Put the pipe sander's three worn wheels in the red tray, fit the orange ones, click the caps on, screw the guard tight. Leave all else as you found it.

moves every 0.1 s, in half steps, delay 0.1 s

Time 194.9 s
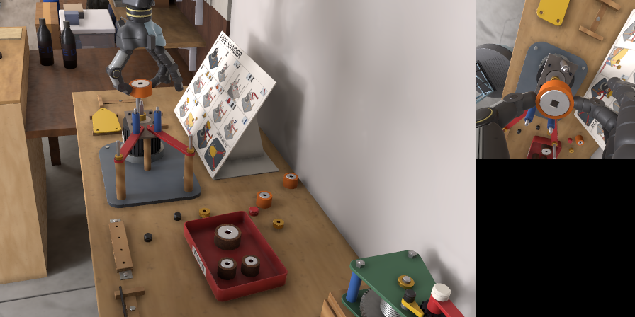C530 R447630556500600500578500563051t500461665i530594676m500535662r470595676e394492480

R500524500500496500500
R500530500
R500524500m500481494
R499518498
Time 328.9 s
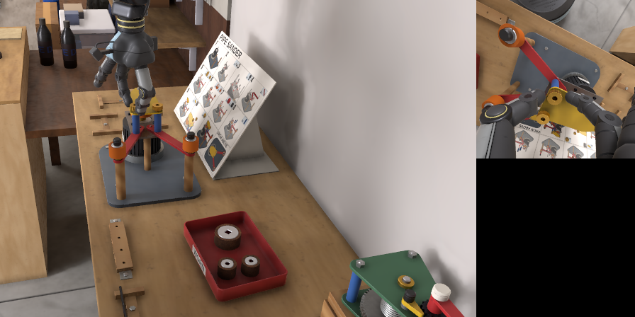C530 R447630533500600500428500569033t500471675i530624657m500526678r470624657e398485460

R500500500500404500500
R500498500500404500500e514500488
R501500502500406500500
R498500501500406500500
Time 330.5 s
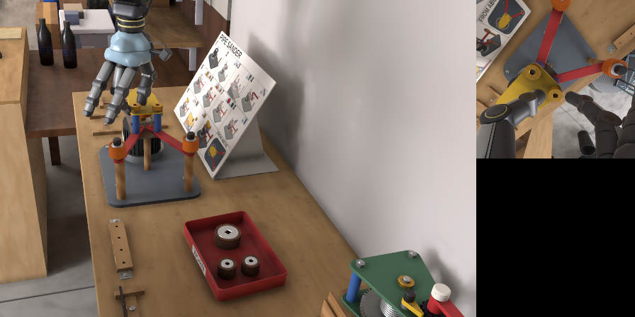C530 R447630533500600500455500411033t500471675i530624657m500526678r470624657e414487449

R499502498500506500500t500508500m500496500
R501500497t500504500m500496500
Rt500499500m500496500
R498500501500504500500t500498500m500496500
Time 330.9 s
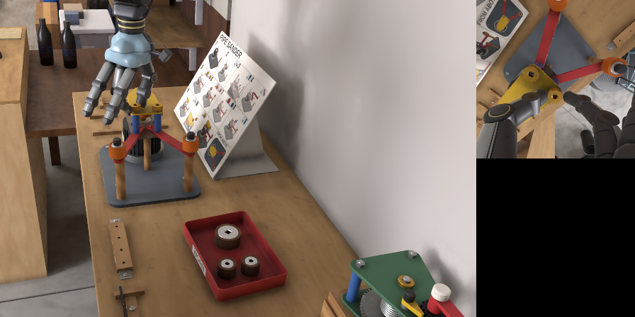C530 R447630533500600500452500412025t500475676i530624657m500523678r470624657e415488449

R500500500500522500500t500505499i500499501m500495498r500499501
R500500500500546500500t500513496i500495504m500484494r500495505
R500500500500572500500t500517494i500493506m500478490r500493506
R500500500500590500500t500518493i500493506m500476489r500493506
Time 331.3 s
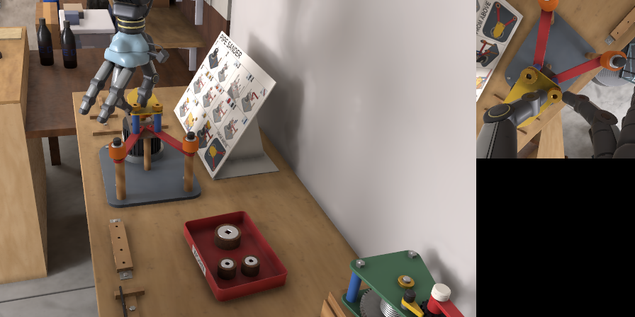C530 R447630533500600500439500421021t500475676i530623658m500520677r470624658e414487450

R499498498500596500500t500519493i500492506m500473488r500492506
R499498498500596500500t500520492i500492506m500473487r500492506
R499498498500594500500i500492506r500492506
R499498498500594500500i500492505r500492505
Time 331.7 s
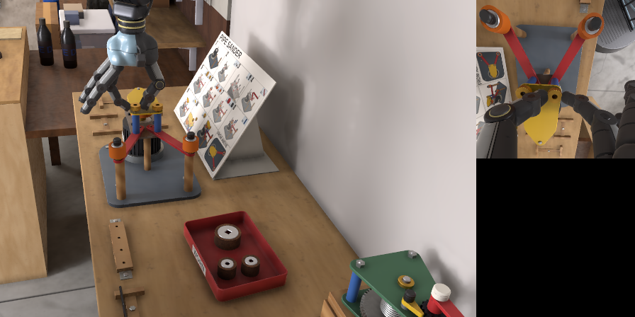C530 R447630533500600500403500476020t500476675i530614666m500519677r470614666e409486453

R498498497500594500500i500493505r500492505
R498498497500594500500
R498498497500594500500i500496502r500493504
R497498495500594500500i500501499
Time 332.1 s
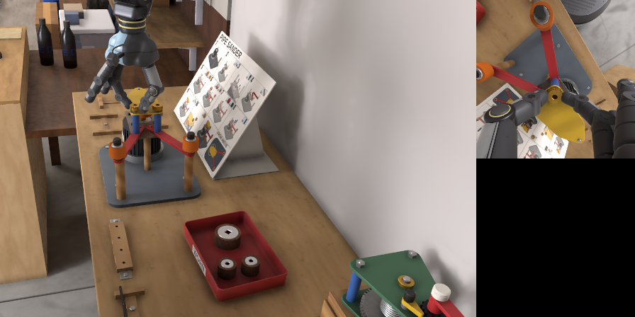C530 R447630533500600501409500542020t500476675i530606671m500519677r470605672e404485457

R497498495500594500500
R495498496498594501500i500498501r500497501
R495498496498594501500
R495498496500594500500r500497501
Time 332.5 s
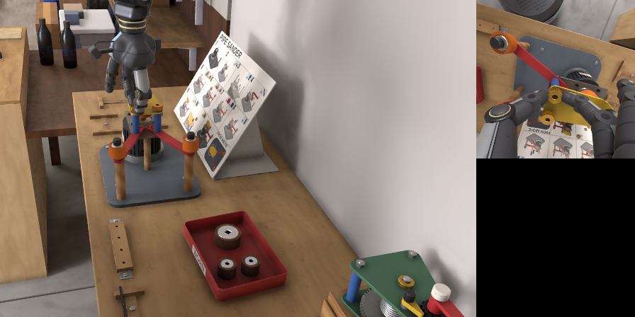C530 R447630533500600501456499590020t500476675i530606671m500519677r470600674e400485460

R493498497500596500500i500497501r500496501
R493498497500594500500
R494498499500594500500i500498501m500472487r500498501
R494498499500594500500i500496502
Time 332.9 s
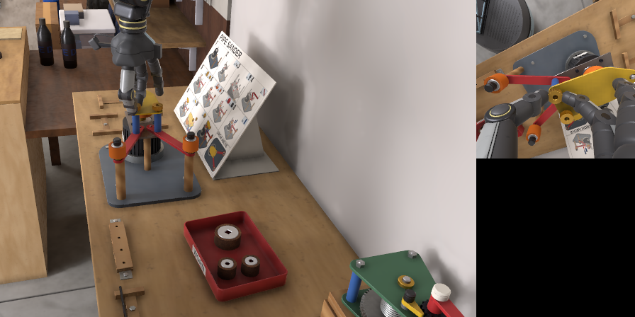C530 R448630533500600501523499597020t500477675i530600674m500520677r470595676e396485463

R494498499498594501500
R493498500498594501500
R493498500500594500500
R496498501500594500500
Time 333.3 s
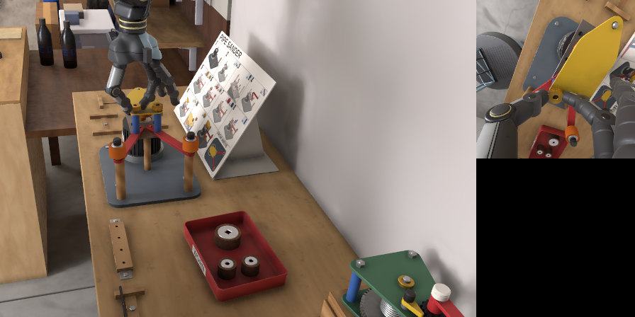C530 R448630533500600500579500561020t500477675i530597676m500520677r470595676e392485466

R496498501500594500500
R496498501500594500500
R496496501500594500500
R497496502500594500500
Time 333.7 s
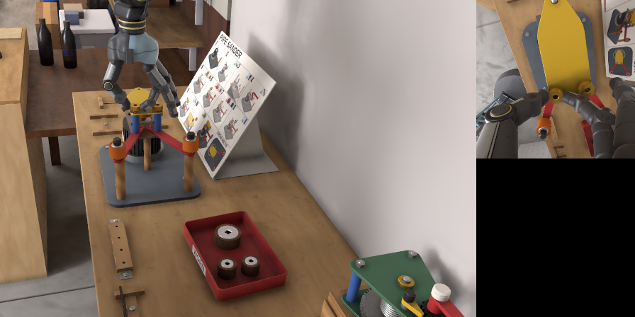C530 R447630533500600500600500498020t500478675i530597676m500520677r470595676e388485469

R497498502500594500500
R497496502502594499500
R498496501500594500500
R498496501500594500500
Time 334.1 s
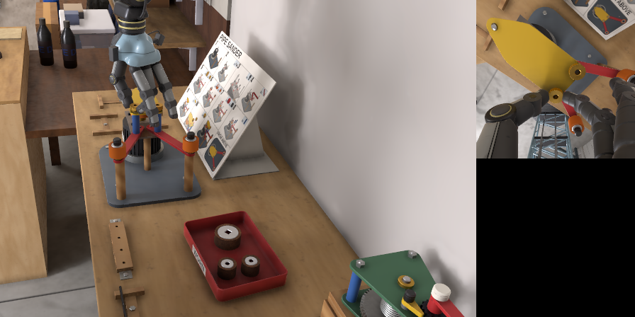C530 R447630533500600500576500435020t500478675i530597676m500520677r470595676e383486472

R498496501500596500500
R498496501502596499500
R500496500500598500500
R500496500500598500500
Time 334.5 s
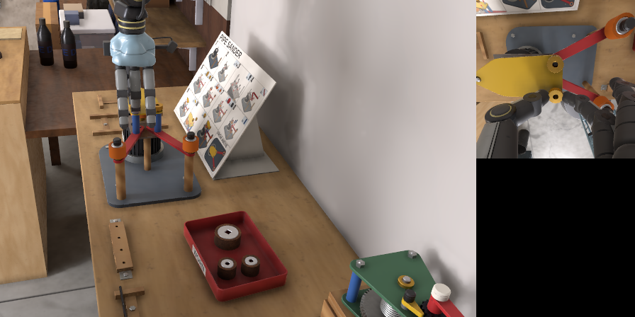C530 R447631533500600500518500402020t500478675i530597676m500520677r470595676e378487477

R500496500500598500500
R499496498501598497500
R499496498499596498500
R499496498500584500500e457520533
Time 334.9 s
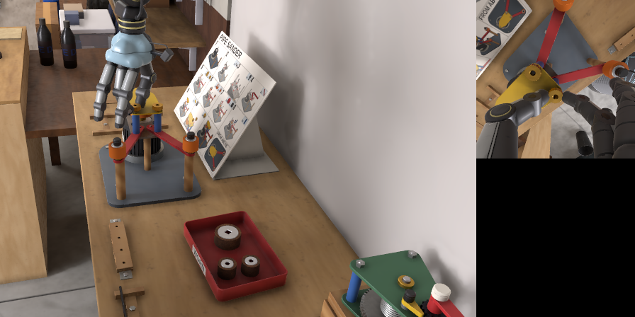C530 R447631533500600500449500414020t500477675i530597676m500520677r470595676e372490482

R499496498500566500500e448526542
R499494498500538500500
R499496498500514500500
hold
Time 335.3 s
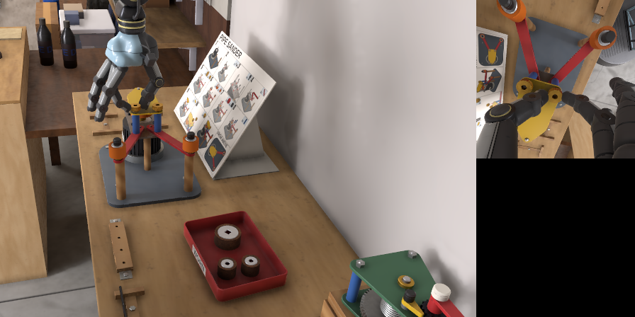C530 R447631533500600500415500447020t500477675i530597676m500519677r470595676e364494489

hold
R499496498499502498500t500516494i500499500m500477490e485506510
R501494497500506500500t500506498m500491497e478510514
R499496498t500499500i500501500m500500501e485508510
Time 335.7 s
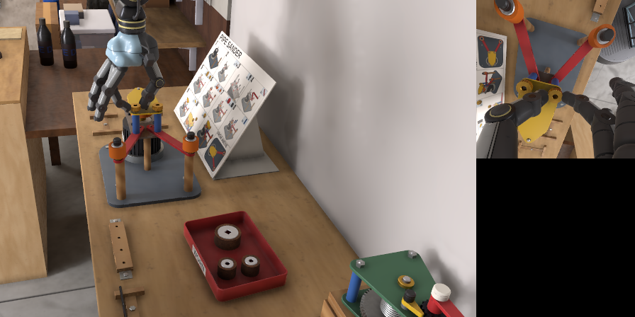C530 R447631533500600500414500449020t500477675i530596676m500520677r470595676e363495490

Ri500501500m500501500e494500502
hold
R499498498500496500500t500500499m500501499
R500500500500478500500t500498499m500502499e497500499
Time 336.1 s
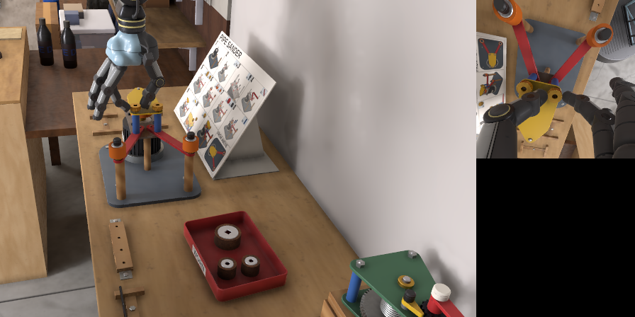C530 R447630533500600500413500451024t500474676i530597676m500521678r470595676e361496492

R500500500500452500500t500497500m500503500
R500500500500426500500t500497500
R502500499500406500500t500499500i500502499m500502500r500502499
R501500497500400500500i500514492m500502500r500515492
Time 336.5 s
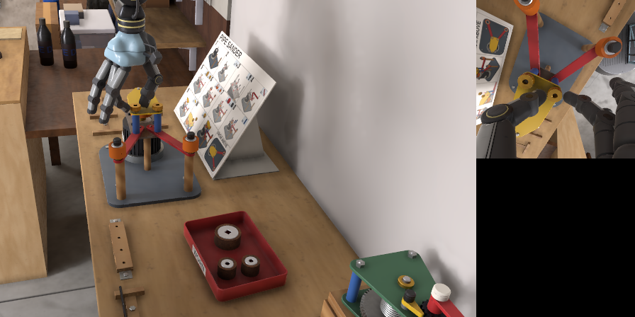C530 R447630533500600500432500426028t500472675i530597676m500523677r470595676e363494490

R498498501500400500500i500520487m500503500r500517491
R498498501500400500500t500499501i500520487m500502501r500516490
R502500499500400500500i500514490m500502501r500516489
R502500499500402500500i500509493r500513490
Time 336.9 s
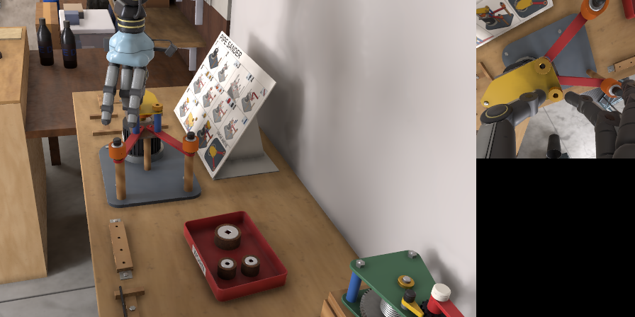C530 R447630533500600500498500400031t500471675i530615665m500526677r470610668e371490483

R500500500498402501500i500505496r500510492
R498498501500400500500i500503497
R500500500500402500500r500504496
R499500498500404500500i500503498
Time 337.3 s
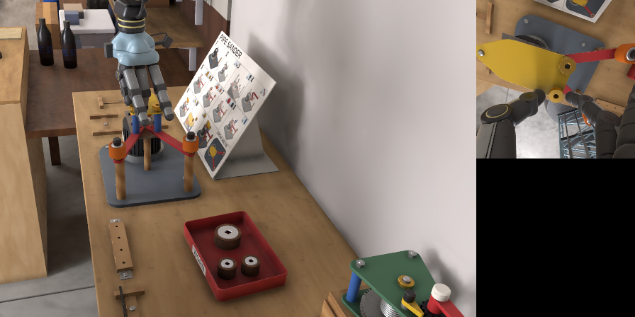C530 R447630533500600500565500424033t500470676i530623659m500527678r470621660e377488477

R499500498498406501500i500504496
R500498500498406501500i500503497r500503497
R500500500501406502500
R500500500501404502500
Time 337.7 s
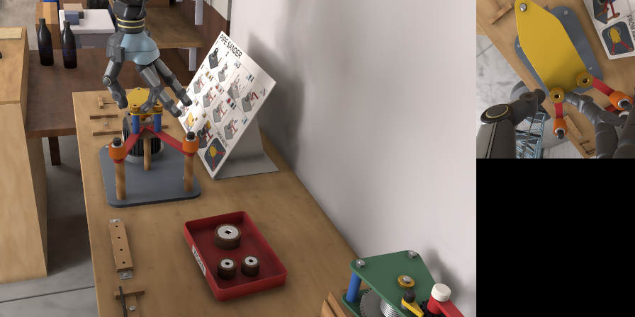C530 R447630533501600500598499482033t500470676i530625657m500527678r470621660e382486473

R500500500500404500500r500503497
R500498500500406500500
R500500500498406501500r500503497
R502500499498406501500r500503497
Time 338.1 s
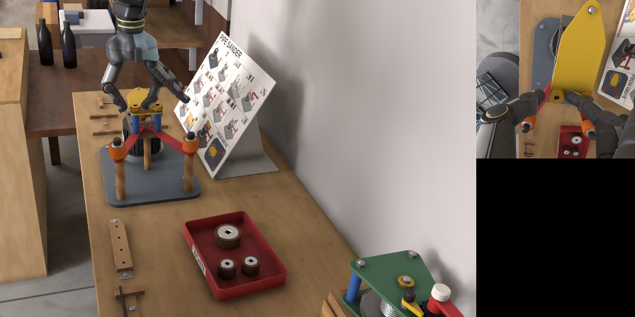C530 R447630533501600500587499549033t500470676i530625656m500527678r470619662e387485469

R500500500500406500500r500503497
R499500498501406502500r500506494
R499500498501404502500e517500489
R502500499498404501500
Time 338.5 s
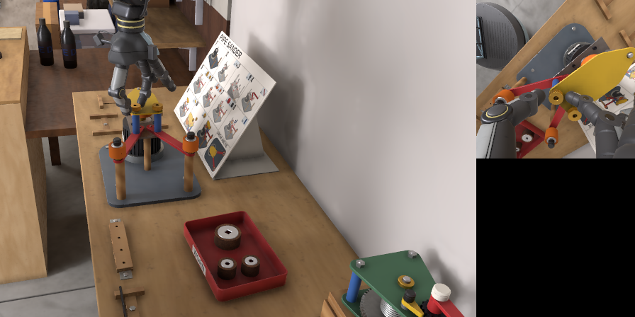C530 R447630533500600500536500593033t500470676i530625656m500527678r470618663e392485465

R500500500500406500500
R500500500500406500500
R502500499500406500500
R500500500500406500500
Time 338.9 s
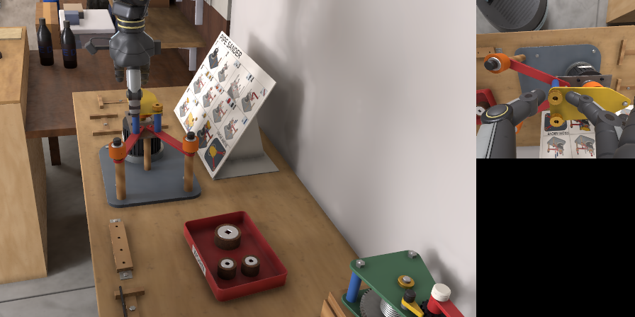C530 R447630533500600500469500595033t500470676i530625656m500527678r470619662e395485463

R500500500500404500500
R500498500498404501500
R500500500498406501500
R500500500500406500500
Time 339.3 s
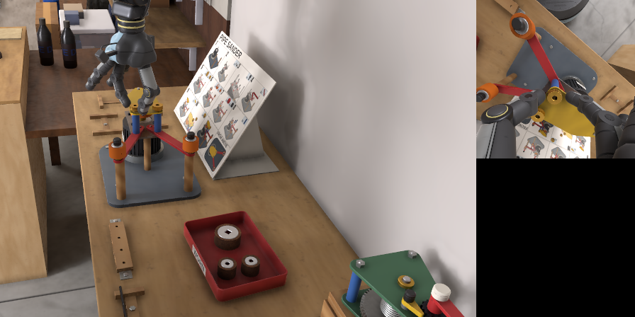C530 R447630533500600500415500553033t500470676i530625656m500527678r470619662e399485460

R500500500500406500500
R500500500500406500500
R501500502500406500500
R500500500501404502500
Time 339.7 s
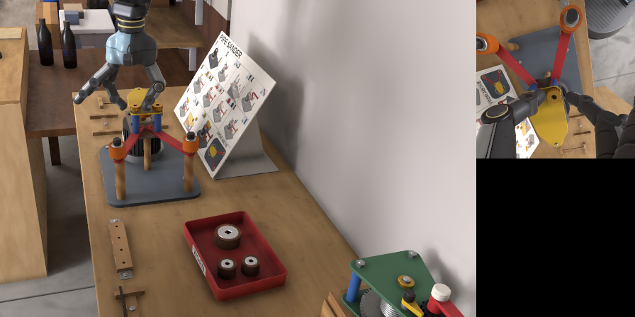C530 R447630533500600500401500488033t500470676i530625656m500527678r470619662e404485457

R500498500501404502500
R500500500500408500500
R500500500500424500500
R497500499500442500500e536508478
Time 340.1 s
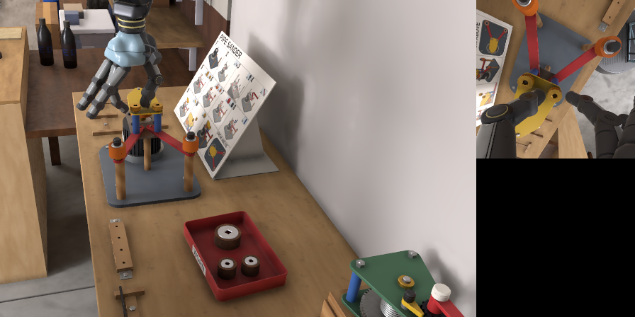C530 R447630533500600500431500428033t500470676i530625656m500527678r470619662e409486453

R500500500500464500500
R502500499500484500500
hold
hold
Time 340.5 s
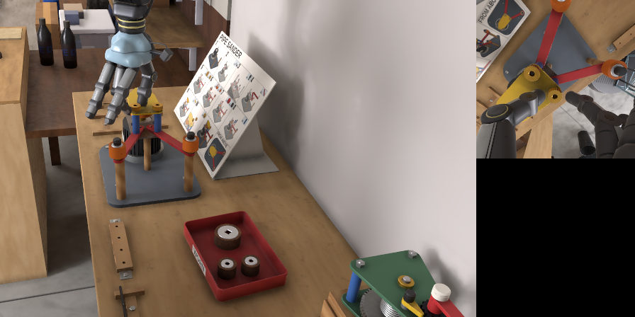C530 R447630533500600500455500410033t500470676i530625656m500527678r470619662e414487450

Rt500501500m500499500e507504496
R502502499500504500500t500505500m500496500
R500502500500508500500t500506500m500495500e511504495
Rt500506500m500495500e508502497
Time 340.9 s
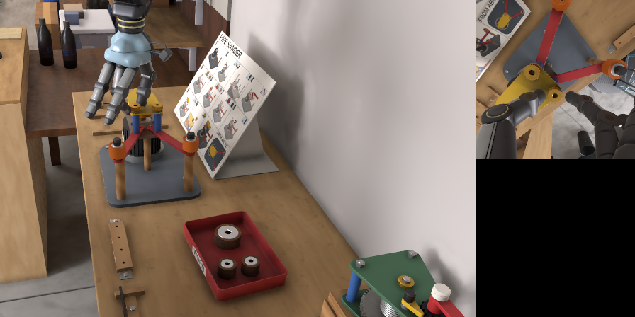C530 R447630533501600500455500411031t500471676i530625656m500526678r470619662e415487449

Rt500506500m500495500
Rt500503499i500499501m500497499
R499500498500504500500t500509496i500495504m500488495r500503497
R501500497500524500500t500517493i500493506m500476490r500499500
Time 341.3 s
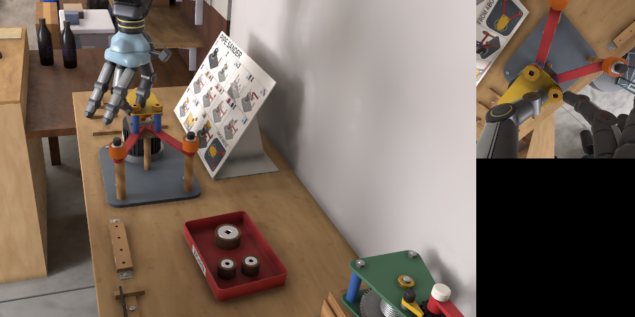C530 R447630533500600500452500412023t500476677i530625657m500522678r470619662e415488449

R500500500500548500500t500521491i500493506m500470486r500496503
R500500500500572500500i500492506m500472487r500495504
R501500497500590500500t500522491i500492506m500471487r500496503
R501498497500596500500i500492506
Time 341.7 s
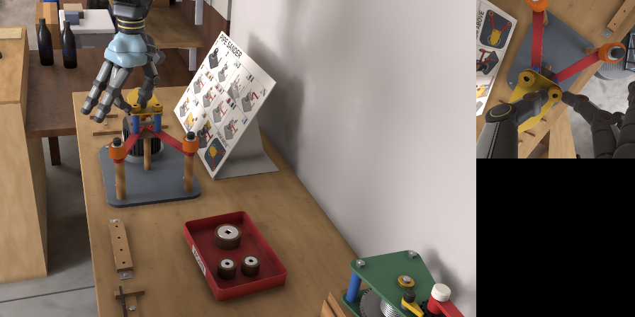C530 R447630533500600500428500430019t500477676i530617663m500519677r470612668e413487451

R499498496500596500500i500492505r500498501
R499498496500596500500i500492505m500472487r500498501
R499498496500596500500i500492505r500498501
R497498495500596500500i500492505r500495503
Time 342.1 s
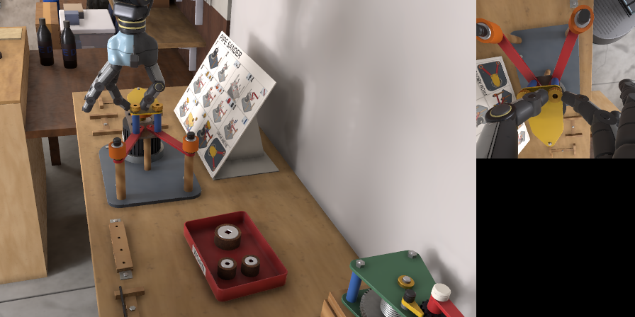C530 R447630533500600501400500492019t500477676i530607670m500519677r470609670e408486454

R497498495500596500500i500492504r500495503
R497498495500596500500
R495498496498596501500r500497502
R494498494498594501500i500497501r500497501
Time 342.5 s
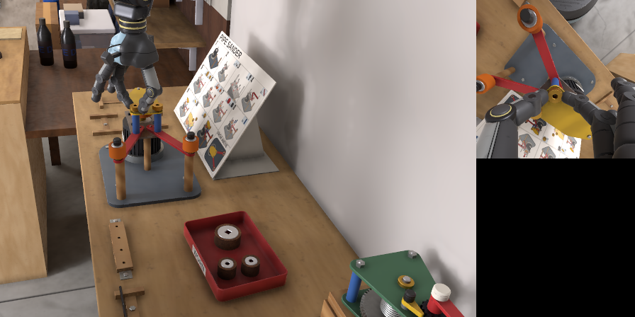C530 R448630533500600501418500557019t500477676i530598675m500519677r470604672e403485457

R494498494500594500500
R492498496499594498500
R493498497498596501500r500496502
R493498497498596501500
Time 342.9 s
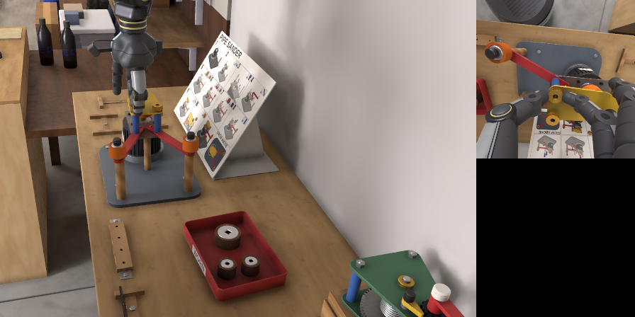C530 R448630533501600501471499596019t500477675i530595676m500520677r470601674e399485460

R493498497500596500500
R492498498500594500500
R493498500500594500500
R494498502500594500500
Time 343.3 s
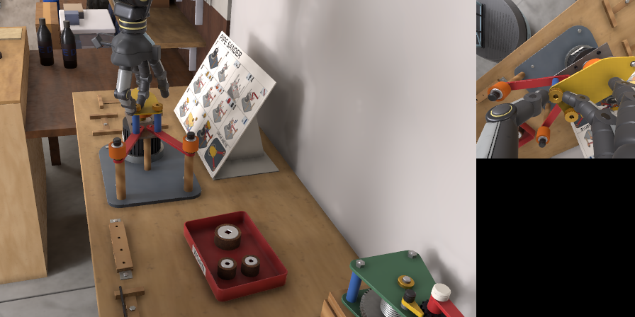C530 R448630533500600501539499592019t500478675i530595676m500520678r470597676e395485463

R494498502500596500500t500520492m500469486r500499500
R494498502500596500500
R494498502500594500500
R495498503500594500500r500499500
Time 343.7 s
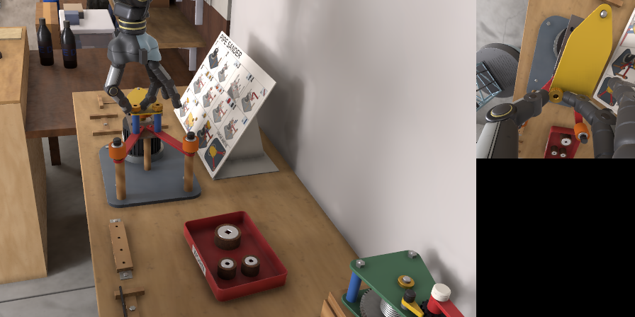C530 R447631532500600500588500547019t500478675i530595676m500520678r470596676e391485466

R495498503500594500500
R495498503500596500500
R498498504500596500500
R498498504502594499500
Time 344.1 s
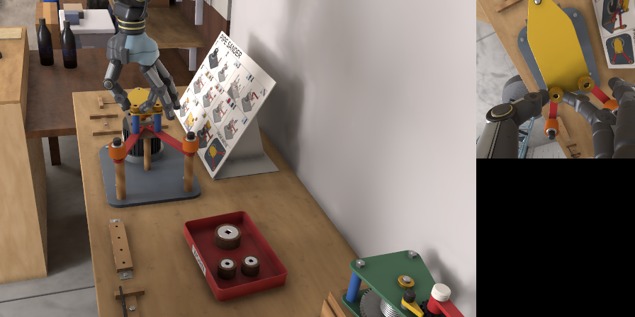C530 R447631532500600500598500481019t500478675i530595676m500521678r470595676e387485470

R498498504502594499500
R499498503502596499500
R499498503500596500500
R501496502500596500500
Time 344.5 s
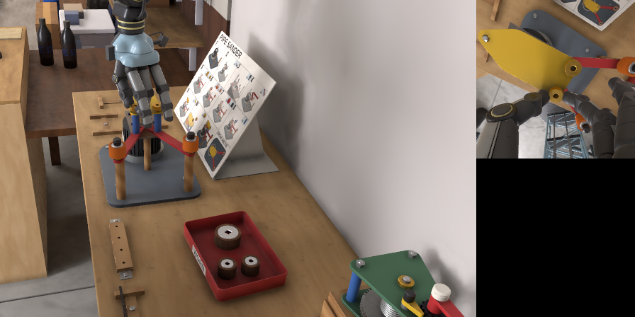C530 R447631533500600500564500423019t500478675i530595676m500520678r470595676e382486474

R501498502500598500500
R500498500502598499500
R500496500502598499500
R502496499502598499500
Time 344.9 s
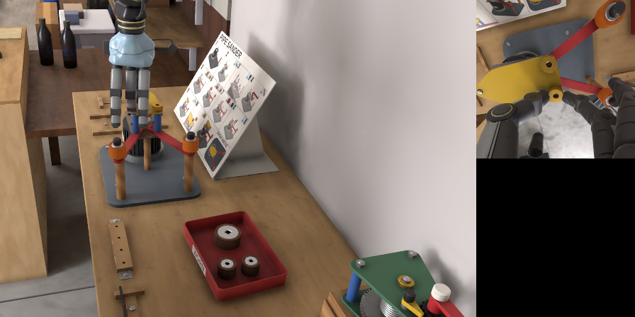C530 R447631533500600500500500400019t500478676i530595676m500520678r470595676e376488478

R502498499500598500500
R501498497500596500500
R501496497500584500500e455520537
R499496496500566500500e446528545
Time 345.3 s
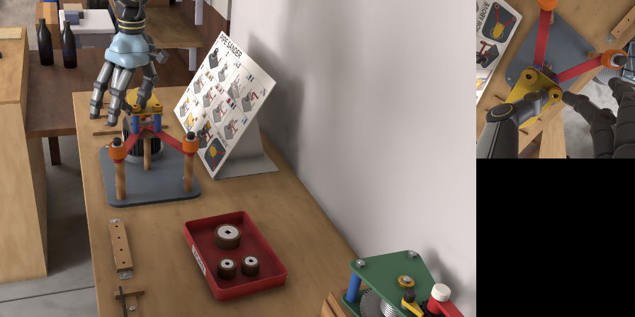C530 R447631533500600500435500424019t500478676i530595676m500520678r470595676e370490484

R499496496499538498500
R499496496
hold
hold
